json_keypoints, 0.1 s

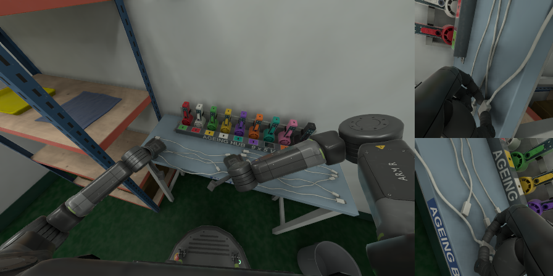R 390 -94 5, 10 -27 -96, 94 34 0, 0, tips 17 38 105, 18 57 108, 7 45 62, -10 43 56, -22 42 51. L 469 282 6, 29 46 -84, -85 53 0, 4, tips 18 -33 107, 18 -59 108, 6 -45 63, -10 -43 56, -22 -42 51. Base. Camera 91 5 580, 65 4 -76, 5 -100 0
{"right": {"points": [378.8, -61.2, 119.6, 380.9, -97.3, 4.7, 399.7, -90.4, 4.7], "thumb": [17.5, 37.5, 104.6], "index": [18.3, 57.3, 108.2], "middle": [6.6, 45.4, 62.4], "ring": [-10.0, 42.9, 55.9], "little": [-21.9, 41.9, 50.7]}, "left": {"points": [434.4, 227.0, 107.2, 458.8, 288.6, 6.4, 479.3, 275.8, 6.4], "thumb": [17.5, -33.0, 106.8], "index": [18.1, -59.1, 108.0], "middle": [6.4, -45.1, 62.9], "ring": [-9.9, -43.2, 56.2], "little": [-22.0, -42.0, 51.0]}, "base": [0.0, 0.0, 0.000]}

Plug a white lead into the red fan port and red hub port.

{"right": {"points": [375.1, -57.4, 109.6, 380.6, -99.9, -3.0, 399.3, -92.7, -3.0], "thumb": [18.0, 39.0, 103.6], "index": [18.8, 55.4, 107.2], "middle": [6.6, 44.6, 62.9], "ring": [-10.2, 43.2, 55.8], "little": [-21.2, 41.1, 51.3]}, "left": {"points": [429.6, 222.2, 96.0, 460.3, 288.0, 0.0, 477.1, 277.1, 0.0], "thumb": [17.5, -34.0, 106.3], "index": [18.1, -58.6, 107.5], "middle": [6.4, -45.1, 63.6], "ring": [-10.0, -43.3, 56.0], "little": [-21.5, -41.6, 51.7]}, "base": [0.1, 0.1, 0.000]}
